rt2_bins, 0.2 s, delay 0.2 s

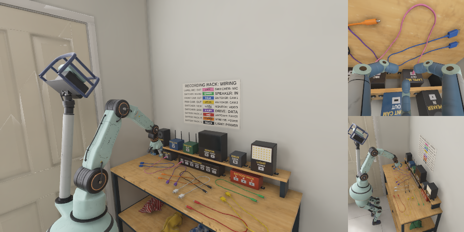R 532 141 125, 34 18 -92, 27 92 28, 34, tips 0 -25 132, 22 13 133, -22 13 133. Base. Camera -336 -857 628, 72 67 -15, 68 -73 -5

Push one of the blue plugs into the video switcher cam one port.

0 124 159 124 114 132 194 193 128 128 128 128 128 128 128 128 128 128 128 128
